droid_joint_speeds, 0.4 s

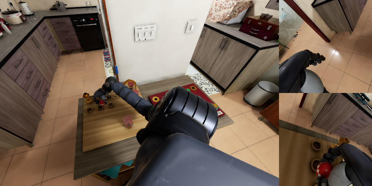R joints 16 26 6 82 42 -69 -31, 567 -380 84, 0 0 -100, 94 34 0, 34, tips 15 21 124, 24 69 125, 7 71 125, -9 40 60, -21 40 54. L joints 60 92 -67 141 52 -69 69, 400 340 296, 0 0 -100, -98 -20 0, 96, tips 15 12 123, 21 -106 124, 4 -106 125, -13 -107 122, -28 -104 102. Torso joints 815. Base. Head -61 47. Camera 89 -70 726, 32 -60 -73, -88 -48 0

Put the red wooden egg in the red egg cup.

[-0.72, -0.01, 0.51, 0.83, -0.24, -0.11, 0.64, 0.81, -0.001, 0.010, -0.002, -0.002, -0.005, -0.002, 0.002, -0.005, 0.000, -0.001, 0.001, -0.006, 0.000, 0.002, -0.003, 0.00, -0.01, 0.00, -0.01, 0.00, 0.00, -0.01, 0.00, 0.000, 0.000, 0.000, 0.000, 0.000, 0.000, 0.000, 0.000, 0.000, 0.000, 0.000, 0.000, 0.000, 0.000, 0.000, 0.000, 0.000, 0.000, 0.000, 0.00, 0.00]
